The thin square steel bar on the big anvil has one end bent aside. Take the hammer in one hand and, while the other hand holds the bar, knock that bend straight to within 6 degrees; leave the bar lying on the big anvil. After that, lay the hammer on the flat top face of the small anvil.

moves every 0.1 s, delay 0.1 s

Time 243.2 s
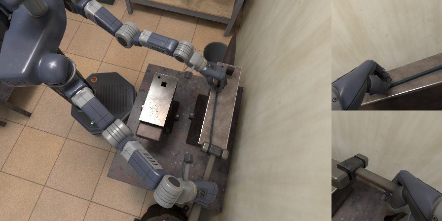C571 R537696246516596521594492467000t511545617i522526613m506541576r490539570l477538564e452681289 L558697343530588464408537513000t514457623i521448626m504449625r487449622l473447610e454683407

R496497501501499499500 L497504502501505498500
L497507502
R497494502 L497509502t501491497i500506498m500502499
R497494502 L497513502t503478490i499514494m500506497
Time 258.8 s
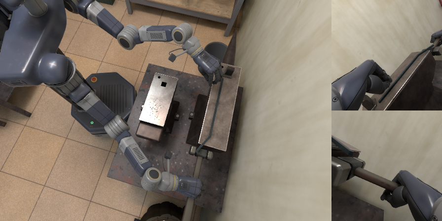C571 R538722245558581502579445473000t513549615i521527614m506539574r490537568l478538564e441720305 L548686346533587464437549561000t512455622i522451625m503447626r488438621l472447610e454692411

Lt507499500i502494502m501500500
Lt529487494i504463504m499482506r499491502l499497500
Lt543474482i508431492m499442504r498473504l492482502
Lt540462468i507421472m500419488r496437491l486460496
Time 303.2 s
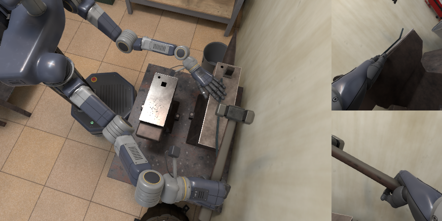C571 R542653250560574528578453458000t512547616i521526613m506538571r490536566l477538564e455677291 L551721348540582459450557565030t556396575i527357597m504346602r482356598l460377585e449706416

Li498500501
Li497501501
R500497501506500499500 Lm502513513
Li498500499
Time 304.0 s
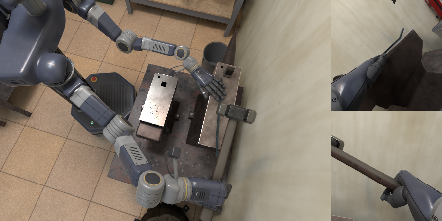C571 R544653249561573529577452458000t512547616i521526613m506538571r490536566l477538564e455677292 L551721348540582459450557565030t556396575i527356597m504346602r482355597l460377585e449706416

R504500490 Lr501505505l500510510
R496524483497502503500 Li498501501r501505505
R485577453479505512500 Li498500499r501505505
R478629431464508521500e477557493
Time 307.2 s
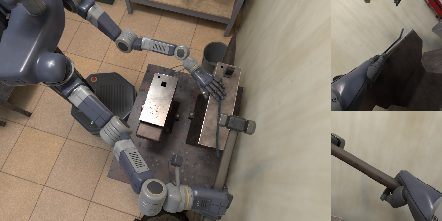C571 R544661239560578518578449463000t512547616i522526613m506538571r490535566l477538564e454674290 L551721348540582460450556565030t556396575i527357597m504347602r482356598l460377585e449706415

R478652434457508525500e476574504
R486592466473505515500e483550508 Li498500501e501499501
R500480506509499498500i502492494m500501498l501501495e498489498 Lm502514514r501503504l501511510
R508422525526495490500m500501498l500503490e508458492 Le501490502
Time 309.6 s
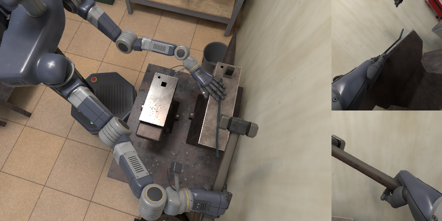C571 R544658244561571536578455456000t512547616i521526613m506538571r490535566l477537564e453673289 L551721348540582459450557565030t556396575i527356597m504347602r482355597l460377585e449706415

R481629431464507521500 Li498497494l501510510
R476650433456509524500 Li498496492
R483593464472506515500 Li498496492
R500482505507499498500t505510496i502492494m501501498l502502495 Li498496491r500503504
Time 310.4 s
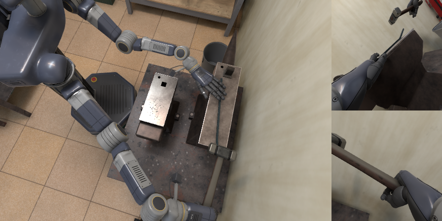C571 R540688226549587508583456465000t512548616i521527614m506538570r490535566l477538564e449682286 L551721348540582459450557565032t556396575i525351589m505347602r483354597l461377585e449707415

R506447529522497491500 Li501503505r499504504
R506441534524497490500i502490492
R505447533523498491500 Li501504504
R503462524518498494500 Li501504505
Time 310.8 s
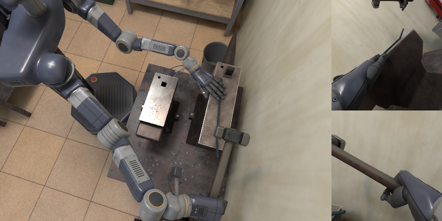C571 R544665240558575530579455458000t512547616i521526613m506538571r490535566l477537564e452675288 L551721348540582459450557565031t556396575i526354593m505347602r483356598l460377585e449706415

R498506497504500501500 Li500504505m500513512
R490573456482504511500 Li499503504
R482628430465508520500
R476650433457509524500e480573504 Lm501513513
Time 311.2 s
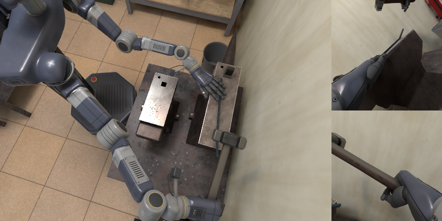C571 R541681230552584515582456463000t512547616i521526613m506538571r490535566l477537564e451676287 L551721348540582459449556565029t556396575i528357597m504347602r482356598l460377585e449706415

R483593465472505515500e486555508 Le503496501
R501482504507499498500t505510496i502492494l502502495e499491498 Li498502502r500502503e503490501
R512424525525495490500m500501498l501503492e506454493 Lm501513513l501511511e501486501
R514428529524495490500i502491493l501502495e506463497
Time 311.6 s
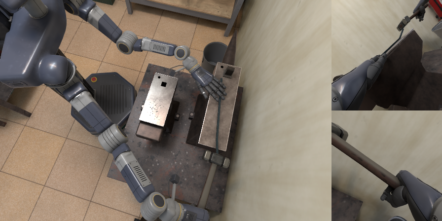C571 R537702219543590495585458468000t512547616i521527614m506539570r491535565l478537564e447691287 L551721348540582459450557565030t556396575i528357597m504347602r482354597l460377585e450708415

R510440527521496490500i503488490m501500497e505475499 Li497502502r500503503e502493502
R505451526521497492500t505509497m501500497l501501495e503480500 Li497501501e504490502
R507446528522497491500e505481502 Lm502513513r501503504e503491502
R506442533524496491500i502490493m500501497e506481503 Le503495501
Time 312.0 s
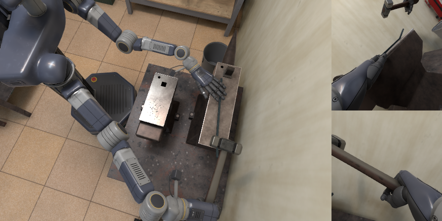C571 R542678232554582518581455462000t512547616i522526613m506538570r490535566l477537564e450680287 L551721348540582459450557565030t556396575i527357597m504347602r482355597l460377585e449707416

R506447532523496492500e506484504 Ll502511511e503494500
R504461523519498494500i503488490e504489503 Lr501505505e503494500
R498505496505500501500e497502498 Lr501506506e503494500
R490573455482504511500e488521492 Li497501501r500505505e504496500
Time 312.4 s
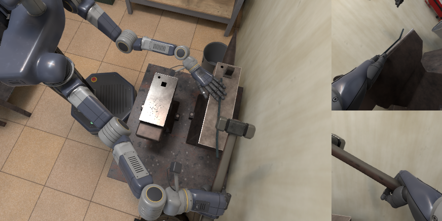C571 R544659244561571535578455456000t512547616i521527614m506538570r490535566l477537564e453674289 L551721348540582459450557565030t556396575i527357597m504346602r482355597l460377585e449706416

R482629430465507520500t506510496i502490492e482546493 Lm501513513
R477650433457508525500e481567505 Le502497501
R484592464472505516500e487547509 Le502492501
R501480505507499499500e499488499 Li497501501m501513512e502486501
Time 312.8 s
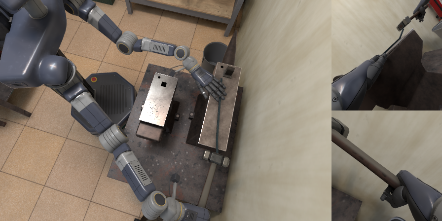C571 R536711216539591485586458471000t513549616i521526613m506539568r491535566l479537567e447693287 L551721348540582459450557565030t556396575i527357597m504346602r482356598l460377585e450708415

R512425526526495490500m500501498l501503492e506456493 Ll502512511e502487501
R514428529524495489500e506463497 Li497501501r501502503
R510441527521497491500i503489491m501500497l502502496e505475500 Le501493501
R505450525521497493500t505509497m501500497e503479500 Li496501502m502513512e504491501
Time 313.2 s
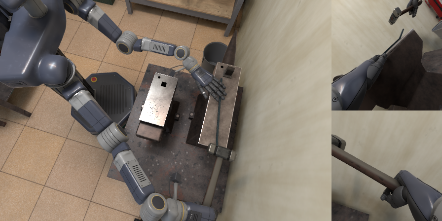C571 R540688226550586508582455465000t512548616i521527613m506539571r490535566l477537564e449683286 L551721348540582459450557565029t556396575i527357597m504347602r482354596l460378585e449708415

R507445528522497491500e504480502 Lr501503504e502492502
R506442533524496491500e506483503 Li496501501e503495501
R506448532523496492500e506485504 Li496500500m502513513r501505505e503494501
R504462523519498494500
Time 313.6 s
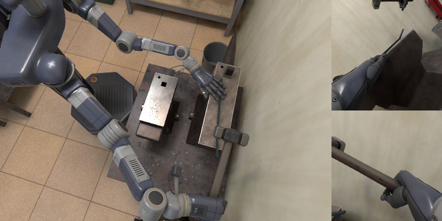C571 R543665240559575530579455458000t512547616i522526613m506538571r490535566l477537564e451676288 L551721348540582459450557565029t556396575i527357597m504347602r482353595l460378586e449706416

R501479512513499497500
R500491505509499498500t505511496i502491492 Lm502513513
R500496502
Li496500500r500503504
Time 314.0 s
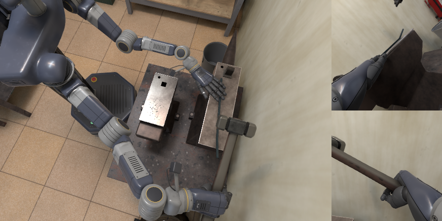C571 R544658245561570538578456455000t512547616i522525612m506538571r490535566l477537564e453673289 L551721348540582459450557565030t556396575i527357597m504346602r483356598l460378586e449706416

Ri502493495
Lr500503504l501510510
Li496500499
R495496496506502500500i502491493 Lr500504504
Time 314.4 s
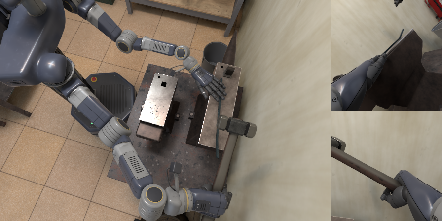C571 R544658245561570538578456455000t512547616i521526613m506538571r490535566l477537564e453673289 L551721348540582459450557565030t556396575i527356597m504346601r482354596l460378585e449706416

R485492486508507498500 Li496500500l502510510
R482491483510509497500
R489494490 Lr501504504
R497526487498502504500 Lr501504504
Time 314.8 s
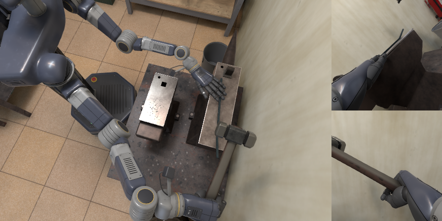C571 R539656239566566535572456447000t512547616i521527613m506538571r490535566l477537564e451677288 L551721348540582459450557565030t556396575i527356597m504346601r482355597l460377585e449706416

R499586465479503515500 Lr501504505
R495638451464504524500 Lr501503504
R488655460458505527500 Lr501504505
R489602481470503518500 Lm501514514r501504505
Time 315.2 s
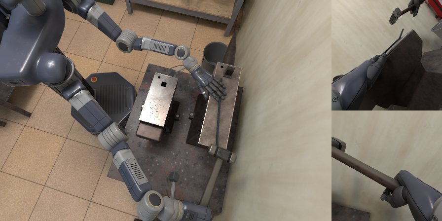C571 R536700222546589498582457463000t512548616i521527613m506538571r490535566l477537564e448688287 L551721348540582459450557565030t556396575i527356597m505346601r482355597l460377585e450706416

R500490502504499500500t505508497i502490492m500501498
R507424512524497489500m500501499l500503491
R508422515522497487500m500501499r499501496 Lr500504505
R506436518520498488500m501501497
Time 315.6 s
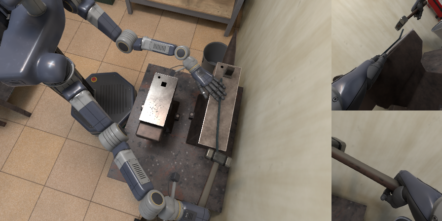C571 R537697222548588501581457461000t512547616i521527613m506538571r490535566l477538564e447691288 L551721348540582459450557565030t556396575i527357597m504346602r482354596l460377585e449706416

R502445519520498490500 Lr500504504
R502445520521498489500 Lm502514513
R501439523523498489500
R499442525522498490500 Lm502515513r501505505
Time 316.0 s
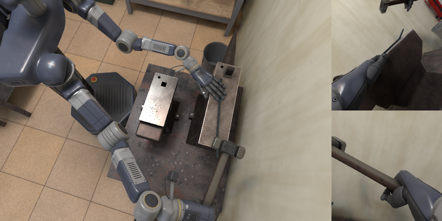C571 R539672231560578521576454453000t512547616i521526613m506538571r490535566l477538564e450682287 L551721348540582459450557565030t556396575i527356597m504347602r482355597l460377585e449706416

R499455521519499492500
R499496503507500498500 Lm502515513
R499570471485502511500 Lm502513513
R495632452467504522500
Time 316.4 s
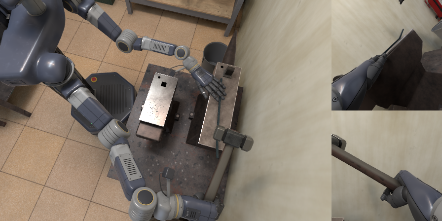C571 R539663235564572527574454451000t512547616i521526613m507538571r490535566l477538564e451678288 L551721348539582459450556566029t556396575i527356597m504348602r483356598l460377585e450706416

R490657458458505527500e481573513
R489613478467504520500e483563517 Li496501500m502514514l501509510e502497500
R499501500501500501500e496501501 Le501492501
R507427511524496489500m500501498e506454487
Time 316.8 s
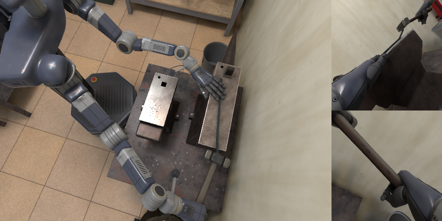C571 R535714220540590485584457466000t513548616i522525613m507539568r491534566l480536568e445702291 L551721348540582459450556565030t556396575i526357597m504346602r483356598l460376584e450707416

R508421514523496488500i502491493e507457490 Li497500500r500503504l502510510e501495502
R506435517520498489500i502490492m500500497e504470496 Ll501511511
R503443518519498490500e503477498 Ll502509510e502490500
R502448520521498490500i503489491 Ll501510510
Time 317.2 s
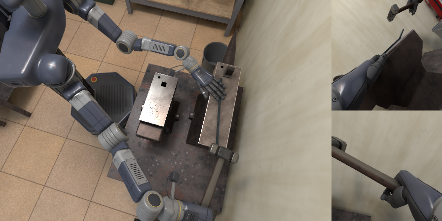C571 R538684226554583510578454458000t512547616i521527614m506538571r490535566l477538564e448687287 L551721348540582459450557565030t556396575i526357596m504346602r482355597l460377584e449708416

R501439523523498489500
R500442525523498490500 Li497500501l501512512
R500454520519499492500 Lm502514513l501510510
R499489506509500497500 Ll501510510
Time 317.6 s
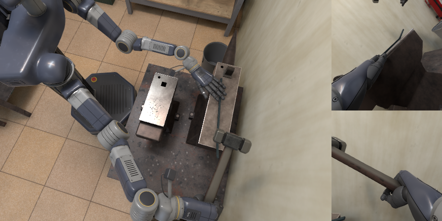C571 R539660237564571530574455450000t512547616i522526613m506538571r490535566l477538564e450679287 L551721348540582459450557565030t556396575i527357597m504347602r482355598l460377585e449706415

R498562475488502510500
R496627452468504521500 Li497500500
R490657456459505527500 Li497500499r500503504
R489623476465504521500
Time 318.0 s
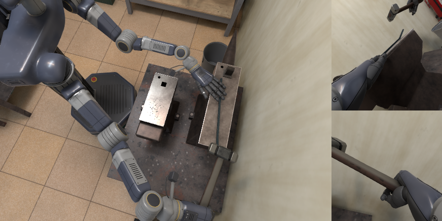C571 R537697223548588501581456462000t512547616i522526613m506538571r490535566l477538564e448686287 L551721348540582459450557565029t556396575i527357597m504347602r482355598l460377585e450706415

R498512499497500503500 Lr500503504
R506431512523497490500i502491493m500501498 Li497500501m502513512r501506506
R508419515523497487500 Li497501501
R506434516520498488500i502490491m500501497 Li497500500
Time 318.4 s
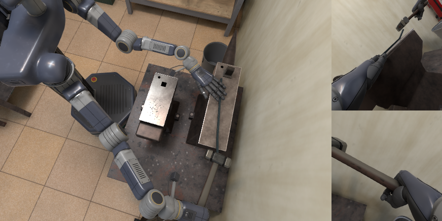C571 R537698222547588500581457461000t512547616i521527614m506538571r490535566l477538564e447692288 L551721348540582459450557565029t556396575i527357597m504347602r482355597l460377585e449706415

R502443518519498490500i503489491 Lr500504504
R502446519520498490500i502490492m501501497 Lm502513513
R502440523523498489500 Ll502511510
R500441525524498489500 Lm502513513
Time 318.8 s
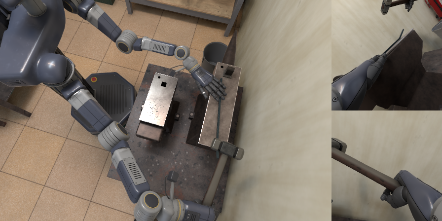C571 R539673230559578520576454454000t512547616i521526613m506538571r490535566l477538564e449682287 L551721348540582459450557565030t556396575i527357597m504347602r482356598l460377585e449706415

R499452522520499491500 Lm502513513
R499469515515499494500
R500485507 Ll501511510
Lr501503504
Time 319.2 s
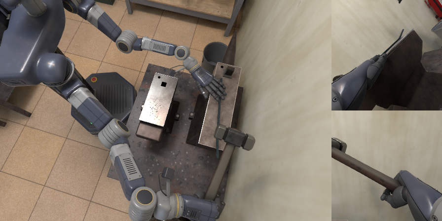C571 R539656239566567535573456448000t512547616i521526613m506538571r490535566l477538564e452677288 L551721348540582459450557565030t556396575i527356596m504346601r482356598l460378586e449706415

hold
Lr501503504l502511510
hold
hold
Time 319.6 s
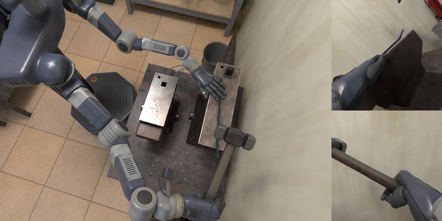C571 R539656239566567535573456448000t512547616i521526613m506538571r490535566l477538564e452676288 L551721348540582459450557565030t556396575i527356597m504346601r482354597l460379586e449706415

R498500496509501499500
R497513488508502501500 Lm502514513l502510510
R497566471490503510500 Li497500501
R497624461470503521500
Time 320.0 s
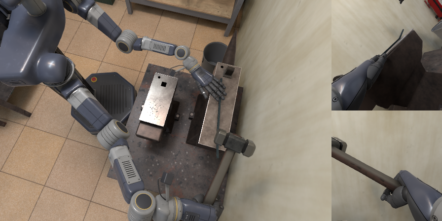C571 R538661235566568533572457446000t512547616i521526613m506538571r490535566l477538564e451677287 L551721348540582459450557565030t556396575i527356597m504347602r482354597l460378586e449706415

R494652469461503528500e485569513 Ll502509510
R491641484461503526500e483578524 Li497500499e502497501
R496550498487501509500e491529512 Li497500500m501513513l502510510e501493502
R504450505517498493500m500501498e504466489 Lr500504504
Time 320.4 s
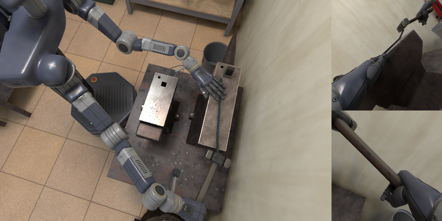C571 R535718221539591488583459463000t513548616i522525612m507539569r491534567l480536569e445702291 L551721348540582459450557565029t556396575i527357598m504347602r483354597l460376584e449707415

R508417507524496487500e507451484 Li497499499r500504504e501495502
R506430510520497488500 Lr500505504
R503439513519498489500m500500497 Lr500504504l501510510
R500448515520498491500 Li497500499r500504505
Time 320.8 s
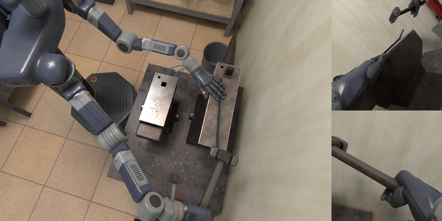C571 R538689225553584512579457456000t512547616i521526613m506539571r490535566l477538564e448688287 L551721348540582459450557565030t556396575i527356597m504346602r482356598l461377585e449707416

R501441517521499489500 Li497500499r500503504
R500436521523499488500
R499446520521499489500 Li497500498
R498462514516499493500 Li497500499
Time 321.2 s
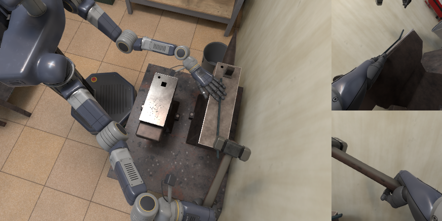C571 R539664234564570531573457447000t512547616i521526613m506538571r490535566l477538564e449679286 L551721348540582459450557565030t556396575i527357597m504347602r482356598l460377585e449706416

R499526492498500504500 Li497500497
R499601468476502517500 Li497500498r501503504
R496650464463504526500 Li497498494
R492651478460504526500 Lr501504504
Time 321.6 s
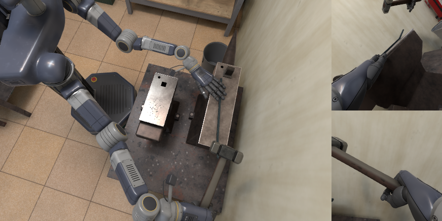C571 R537689226553584514579458455000t512547616i521526613m506538571r490535566l477538564e448683286 L551721348539582459449556565030t556396575i526357596m504346602r482354597l460377585e450706416

R492584495477502515500 Li498496494
R500478504509499498500 Li498500501
R507423507524496488500t505509497i502492494m500501498 Li500502504
R506425509521497487500 Li502503505r500504504
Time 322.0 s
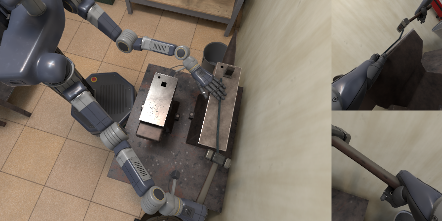C571 R536706222544590500582459460000t512547616i521526613m506538570r490535565l478538564e446697290 L551721348540582459449557565031t556396575i525354591m505347602r483356598l461377585e450706416

R503438512519499489500i502489491m501501497l502501496 Li502503505
R500447514519499490500i503488490 Li502503505r500503503
R501444516521499489500 Li501503505r500502503
R500438519523498488500 Li500502503
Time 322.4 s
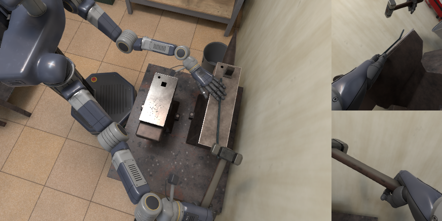C571 R538680228557580520577457452000t512547616i521526613m506538571r490535566l477538564e449684287 L551721348540582459450557565031t556396575i527354594m505347602r483356598l461377585e449706416

R499442520522498489500i502490492 Li499504505l500510510
R499455516518499492500 Li499503504
R499502501504501500500
R499580475482502513500 Li498501502
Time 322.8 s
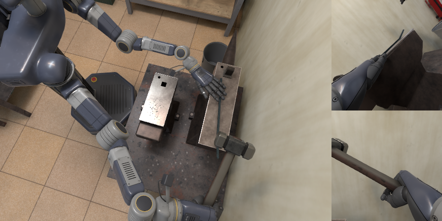C571 R538659236566567535572458445000t512547616i521526613m506538571r490535566l477538564e450676287 L551721348540582459450557565030t556396575i528356597m505347602r482355597l460377585e449706416

R497640463466503524500
R493652473460504526500e483576518 Lm501513513r500504504
R492610490468502519500e483565522 Ll501510510
R499506502499499503500e498505502 Li497502502r500503503e503493500
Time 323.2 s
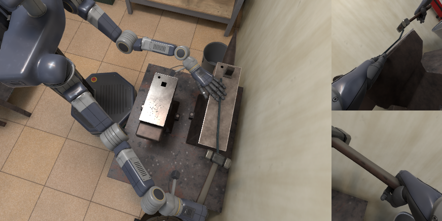C571 R535714221541591491583459463000t513549616i522525613m507539569r490535565l478537566e446698290 L551721347540582459450557565030t556396575i528357597m504347602r482356598l460377585e449707416

R507428506523497490500m500501498l500503491e507454485 Li498501501l502510510e501492501
R508417508523497487500l501502494 Li497502502r501502503
R505432510519498488500m500500497l502501496 Li497501500m501513512
R501443514518498489500 Li497501500
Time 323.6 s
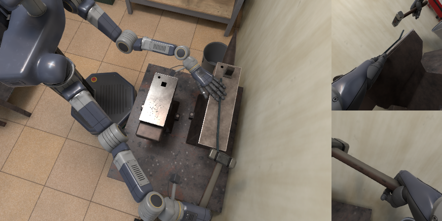C571 R538693224551585510579458456000t512548616i521527613m506538571r490535566l477538564e447689287 L551721348540582459450557565030t556396575i528357598m504347602r482355598l460377585e449706416

R501445515520499489500 Li497501500
R501438519522499488500 Li497501499r500503503l502509509
R500438521522499489500 Li496500498
R499451518519499491500 Li496499497
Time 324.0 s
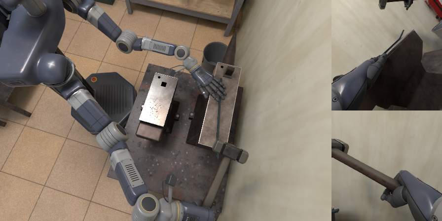C571 R539668232562573529574457449000t512548616i521527613m506538571r490535566l477537564e449680286 L551721347540582459450557565029t556396575i528357598m504348603r482355598l460378585e449706416

R498482507511500496500 Li496499496
R499556482489501509500 Li496498496r501502503
R498625463469503521500 Li497497494
R494654469461504527500 Li497499496
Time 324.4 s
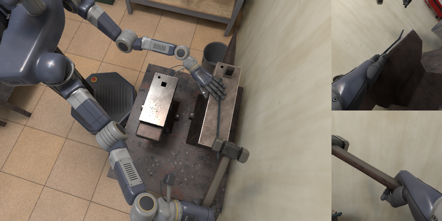C571 R537677229559578522576457452000t512548616i521526613m506538571r490535566l477537564e449679286 L551721348539583459449556566030t556396575i527356595m504347602r482354596l460377585e450706416

R491636485462503524500 Li497501499r501503504
R496538499490501507500 Li497500498r500503504
R504443506519497492500i502492493m500501499 Li498500500m501513513r500504504
R507416508524496487500l500503493 Li499500501r500505505
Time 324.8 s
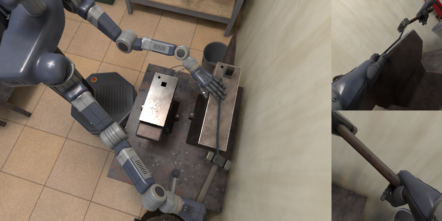C571 R535712222542591495583460461000t512549616i522525612m506538568r491535564l479537564e445701291 L551721348540582459450556565030t556396575i525355592m505347602r482352594l460377585e450706416

R505430510520498487500i502490492 Li499500502
R502441513518499489500m501501496 Li499501503m500513513r500505505l501510510
R501446515519499490500 Lr500505505
R501441518522499489500 Li500502503r500504505
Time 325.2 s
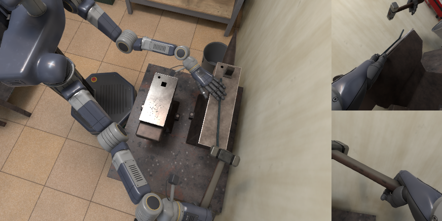C571 R538684227555582517578457454000t512548616i521527613m506538572r490535566l477538564e448685287 L551721348540582459450556565031t556396575i526354592m505346601r483356598l460377585e449706416

R500437520523499488500
R499446518520499490500 Li500502503l501510510
R498462514516499493500 Li500502504m500513513
R499480508511499496500
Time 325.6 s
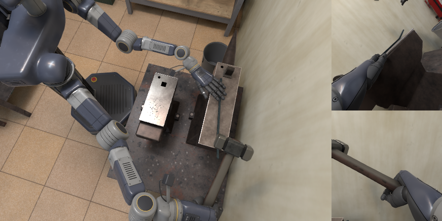C571 R538660235565567535572458445000t512548616i521527613m506538571r490535566l477538564e450677286 L551721348540582459450557565031t556396575i526355594m504346602r482355597l460377585e449706416

hold
R500498501506500499500 Li499504505
hold
Li498504505
